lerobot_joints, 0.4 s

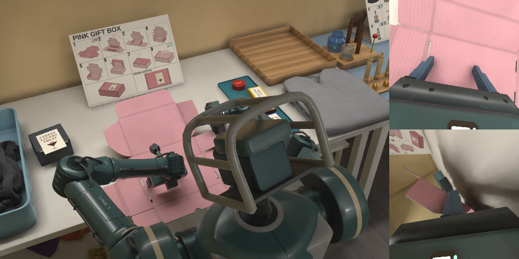R joints 66 20 -55 34 -52 55 -159, 711 -118 830, 43 85 -31, -36 -15 -92, 0. L joints 102 22 -117 108 54 -67 101, 516 62 798, 60 2 -80, 3 -100 0, 90. Torso joints 262. Base. Camera -465 311 1823, 73 -27 -63, -38 -92 -4
{"right_j1.pos": 66.4, "right_j2.pos": 20.3, "right_j3.pos": -55.4, "right_j4.pos": 34.0, "right_j5.pos": -51.8, "right_j6.pos": 55.4, "right_j7.pos": -158.7, "right_grip.pos": 0, "left_j1.pos": 101.6, "left_j2.pos": 21.9, "left_j3.pos": -117.0, "left_j4.pos": 108.3, "left_j5.pos": 53.6, "left_j6.pos": -67.2, "left_j7.pos": 101.2, "left_grip.pos": 82, "t1.pos": 262.5, "forward.pos": 0.0, "left.pos": 0.0, "turn_left.pos": 0.0}

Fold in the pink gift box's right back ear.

{"right_j1.pos": 66.6, "right_j2.pos": 19.8, "right_j3.pos": -52.7, "right_j4.pos": 32.3, "right_j5.pos": -47.7, "right_j6.pos": 58.8, "right_j7.pos": -153.7, "right_grip.pos": 0, "left_j1.pos": 100.3, "left_j2.pos": 21.6, "left_j3.pos": -117.8, "left_j4.pos": 107.2, "left_j5.pos": 53.3, "left_j6.pos": -66.1, "left_j7.pos": 100.9, "left_grip.pos": 82, "t1.pos": 261.4, "forward.pos": -0.1, "left.pos": 0.0, "turn_left.pos": 0.0}
